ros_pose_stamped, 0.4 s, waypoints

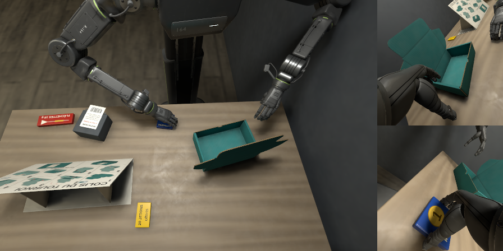R 255 -168 16, 0 2 -100, 33 94 2, 81, tips 12 -11 103, 18 87 105, 3 89 105, -11 90 102, -23 86 87. L 363 231 160, 1 -12 -99, -77 63 -8, 77, tips 12 6 104, 17 -84 105, 3 -84 105, -11 -85 102, -23 -81 89. Base. Camera 675 -186 829, -41 13 -90, 23 97 4
right_pose: {position: {x: 0.2554, y: -0.1683, z: 0.0157}, orientation: {x: 0.168, y: 0.986, z: 0.008, w: 0.001}}
right_gripper: {position: 0.0806}
right_thumb: {thumb_x: 0.0125, thumb_y: -0.0108, thumb_z: 0.1031}
right_index: {index_x: 0.0176, index_y: 0.0873, index_z: 0.1048}
right_middle: {middle_x: 0.0034, middle_y: 0.0895, middle_z: 0.1051}
right_ring: {ring_x: -0.0106, ring_y: 0.0902, ring_z: 0.1021}
right_little: {little_x: -0.0231, little_y: 0.0865, little_z: 0.0865}
left_pose: {position: {x: 0.3632, y: 0.2309, z: 0.1595}, orientation: {x: 0.428, y: -0.902, z: 0.056, w: 0.022}}
left_gripper: {position: 0.0772}
left_thumb: {thumb_x: 0.0125, thumb_y: 0.0056, thumb_z: 0.1045}
left_index: {index_x: 0.0175, index_y: -0.0841, index_z: 0.1052}
left_middle: {middle_x: 0.0031, middle_y: -0.0842, middle_z: 0.1051}
left_ring: {ring_x: -0.0106, ring_y: -0.0847, ring_z: 0.1025}
left_little: {little_x: -0.0226, little_y: -0.0814, little_z: 0.0891}
base: {forward: 0.0000, left: 0.0000, turn_left: 0.000}

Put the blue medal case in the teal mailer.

right_pose: {position: {x: 0.2557, y: -0.1687, z: 0.0130}, orientation: {x: 0.172, y: 0.985, z: 0.008, w: 0.000}}
right_gripper: {position: 0.0739}
right_thumb: {thumb_x: 0.0125, thumb_y: -0.0008, thumb_z: 0.1041}
right_index: {index_x: 0.0176, index_y: 0.0864, index_z: 0.1048}
right_middle: {middle_x: 0.0034, middle_y: 0.0845, middle_z: 0.1051}
right_ring: {ring_x: -0.0106, ring_y: 0.0852, ring_z: 0.1021}
right_little: {little_x: -0.0231, little_y: 0.0825, little_z: 0.0885}
left_pose: {position: {x: 0.3629, y: 0.2310, z: 0.1595}, orientation: {x: 0.428, y: -0.902, z: 0.056, w: 0.022}}
left_gripper: {position: 0.0768}
left_thumb: {thumb_x: 0.0121, thumb_y: 0.0056, thumb_z: 0.1040}
left_index: {index_x: 0.0181, index_y: -0.0842, index_z: 0.1048}
left_middle: {middle_x: 0.0031, middle_y: -0.0844, middle_z: 0.1050}
left_ring: {ring_x: -0.0106, ring_y: -0.0846, ring_z: 0.1026}
left_little: {little_x: -0.0233, little_y: -0.0840, little_z: 0.0874}
